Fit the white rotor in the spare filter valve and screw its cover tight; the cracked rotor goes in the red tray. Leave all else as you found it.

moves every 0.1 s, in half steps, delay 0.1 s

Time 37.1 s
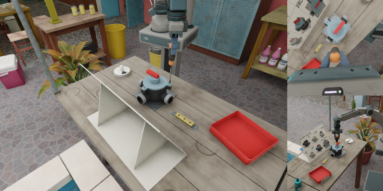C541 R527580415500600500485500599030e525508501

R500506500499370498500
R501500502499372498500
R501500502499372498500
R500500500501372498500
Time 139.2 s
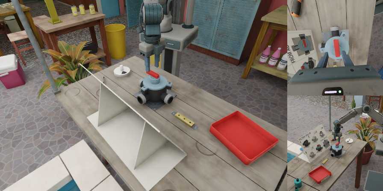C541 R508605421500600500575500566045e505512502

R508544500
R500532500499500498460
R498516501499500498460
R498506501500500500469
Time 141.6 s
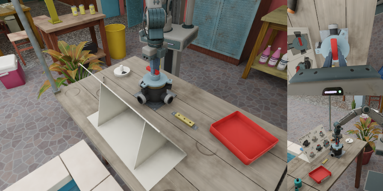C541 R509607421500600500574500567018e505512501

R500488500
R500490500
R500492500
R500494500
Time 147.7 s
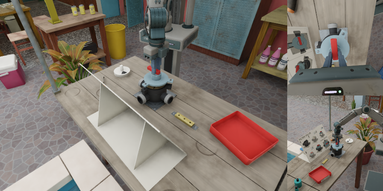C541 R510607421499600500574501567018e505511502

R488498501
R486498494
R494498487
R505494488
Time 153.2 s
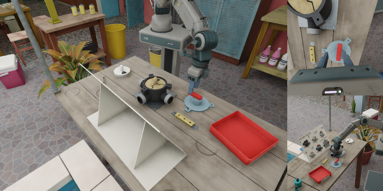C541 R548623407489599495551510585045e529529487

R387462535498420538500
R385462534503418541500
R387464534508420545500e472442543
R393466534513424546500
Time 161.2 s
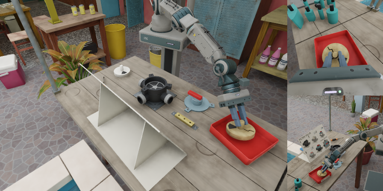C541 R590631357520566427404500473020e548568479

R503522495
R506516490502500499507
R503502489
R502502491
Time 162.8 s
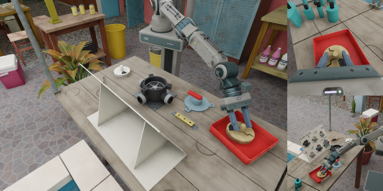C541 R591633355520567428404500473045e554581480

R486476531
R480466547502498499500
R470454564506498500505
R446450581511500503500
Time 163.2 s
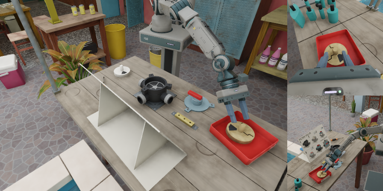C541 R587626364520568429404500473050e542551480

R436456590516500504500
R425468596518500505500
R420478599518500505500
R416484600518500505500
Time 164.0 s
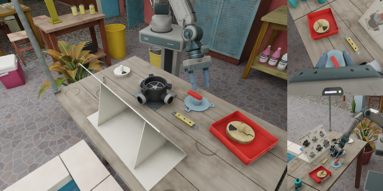C541 R554616402515583447404500474050e518513498

R410494594518498505500
R407496592520500505500
R407496590520500505500e417474552
R406496588520498505500
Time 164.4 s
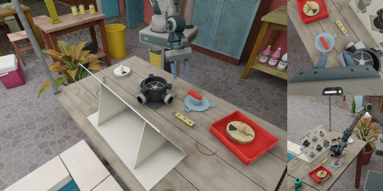C541 R535615421511590458403500474050e503505509

R404496587518498505500
R403498585518498505500
R403500583518498505500
R400502582520500505500
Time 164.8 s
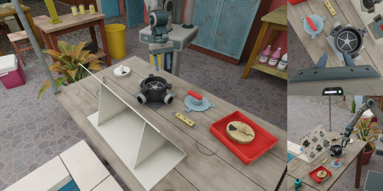C541 R515614439508595469404500473050e490501521

R398504580520500505500
R398504580518500505500e447500556
R397506578518500503500e449502556
R395508577518500503500e456504550
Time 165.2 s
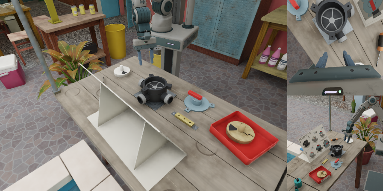C541 R494615456505598481404500473050e480500533

R394512573518500505500e462506544
R395518571518500505500
R398522568518500505500
R413526560516500504500
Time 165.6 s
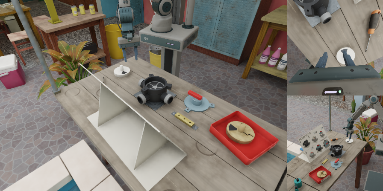C541 R472619471502600494404501473050e472502541

R432526546512500505500
R461518525507500504500
R486506508
R498500501
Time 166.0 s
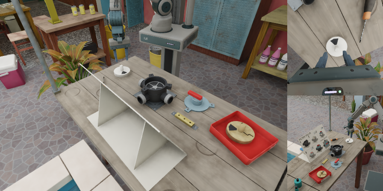C541 R463622477500600500404500473050e469504542

hold
hold
R496518501
R490536503
R490550503
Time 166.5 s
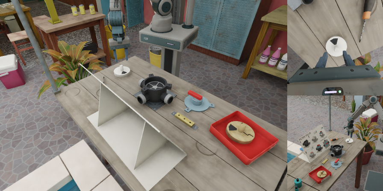C541 R463624477500600500404500473050e468506541

R492552502
R498544501
R500532500
R500516500500500500500e490512494
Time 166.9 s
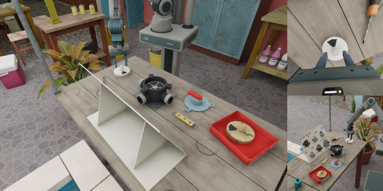C541 R461633477500600500404500473050e466510537

hold
hold
R500498500500500500463
hold
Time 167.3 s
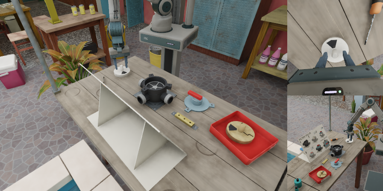C541 R461635477500600500404500473050e464511537

hold
hold
R500500500
R500500500500500500492
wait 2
R501484498500506500500
R506464492500516500500
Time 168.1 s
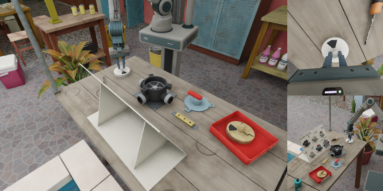C541 R461635477500600500404500474020e465511537

R517444479500540500500
R532436464500566500500
R547434445502592501500
R560438431502610501500e571470455
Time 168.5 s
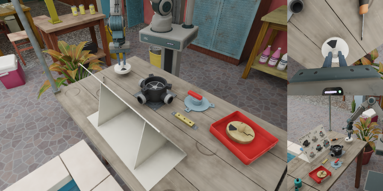C541 R466624472500600500400500508020e474503534

R567446421500618500500
R569454419500620500500
R570460416500620500500
R573464413501620502500
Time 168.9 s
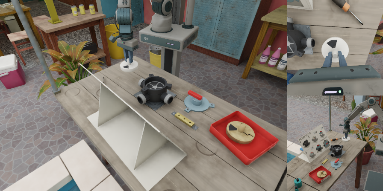C541 R479613456500600501438500579020e489500523

R573470413499620502500e565508443
R573474413498620501500
R573482413500620500500
R573488413500620500500
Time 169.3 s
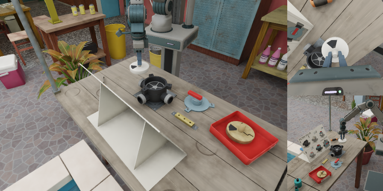C541 R494607438500600500518500598020e503503511

R569504419501614502500
R559518430499602502500
R542528451498576501500
R525528470498548501500
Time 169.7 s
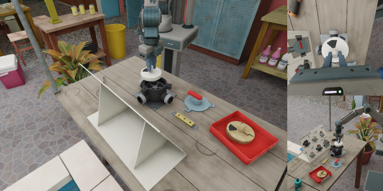C541 R508609422500600500581500559020e515511500

R509518487500522500500
R501508498500508500500
R500500500
hold
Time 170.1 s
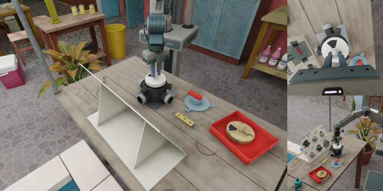C541 R510612420500600500589500546020e517513498

hold
hold
R498502501
R498508501
R498514499
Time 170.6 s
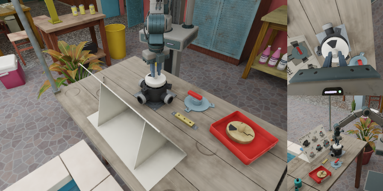C541 R510612420500600500589500546020e516513498

R498518499
R498520501e490510494
R499524502
R499524502
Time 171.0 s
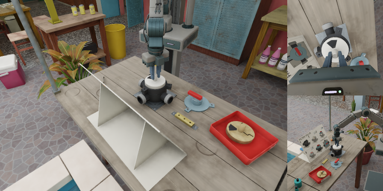C541 R510616420500600500589500546020e516515497

R500522500
R500518500
R500512500
R498506501
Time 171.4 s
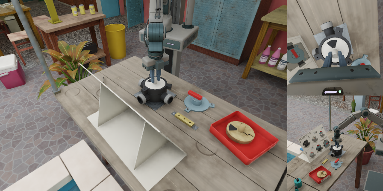C541 R510621420500600500589500546020e515517495

hold
hold
R500506500502500499525
hold
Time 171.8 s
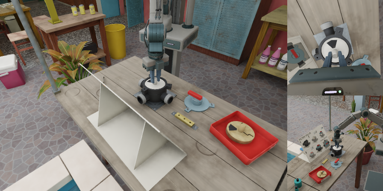C541 R510621420500600500589501546020e515517495

hold
R498500501
R501486502
R504466499
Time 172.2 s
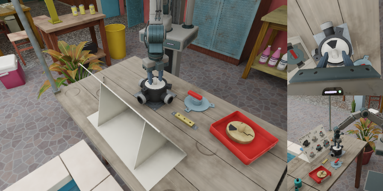C541 R509621420500600500589500546045e515517495

R519452495500498500500
R540450489500494500500
R571462478500490500500
R595482469500486500500
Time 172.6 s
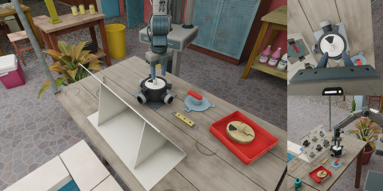C541 R517611417500600500587500549045e519514496

R610502463500484500500
R616514464500482500500
R616522464500482500500
R615530464500482500500e549558468
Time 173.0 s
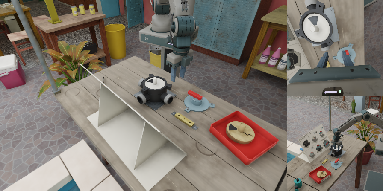C541 R537613411500600500581500558045e528519492

R601534468499484498500
R580536474499488498500
R551528484500492500500
R525516493
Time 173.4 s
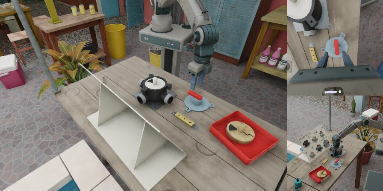C541 R558620405500600501575500567045e539533485

hold
R498498501498500499500
hold
hold
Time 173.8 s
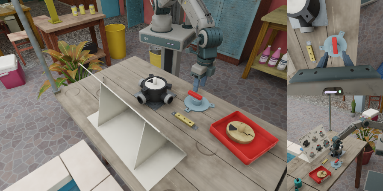C541 R558621404500600500574500567045e539533485

R500518500
R500536500
R500550500
R500548500
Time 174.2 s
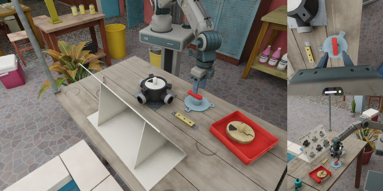C541 R558625404500600500574500567045e540535485

R499540502
R500528500
R500516500
hold
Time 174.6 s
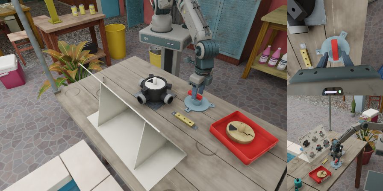C541 R558633404500600500574500567045e540539483

hold
R500498500500498500460
R500498500500498500460
R500500500500500500466
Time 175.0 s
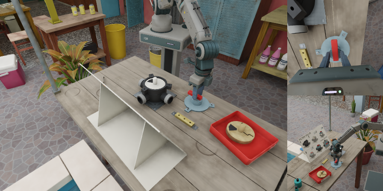C541 R558633404500600500574500568018e540539483

hold
hold
hold
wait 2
R500490500
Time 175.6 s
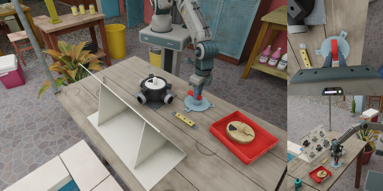C541 R558633404500600500574500567018e540539483

R500478500
R496456501
R493434504
R485408506
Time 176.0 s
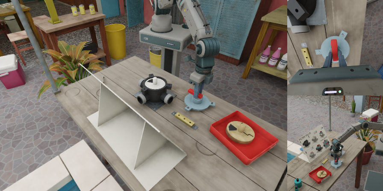C541 R558627404500600500574500567018e540535485

R475392509
R462386513
R449388516
R437392520
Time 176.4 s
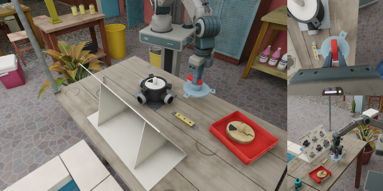C541 R552606406500600500574500567018e536522491

R426400525e456444535
R414414528e450448537
R403430533
R398454535
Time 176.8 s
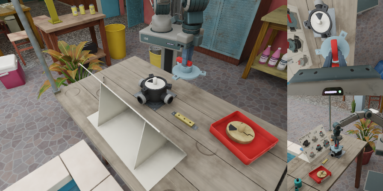C541 R536587411500600500574500567018e526511499

R396482537
R401520534
R414554528
R437578522
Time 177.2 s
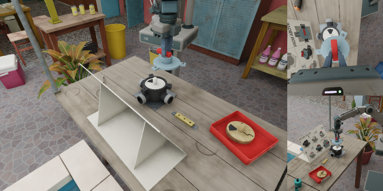C541 R518584418500600500574500567018e519506504

R462586513
R483570507
R493548504
R498522501
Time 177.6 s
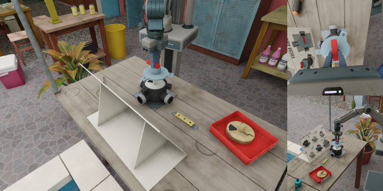C541 R509601421500600500574500567018e515509502

R498508501
R500502500
hold
hold
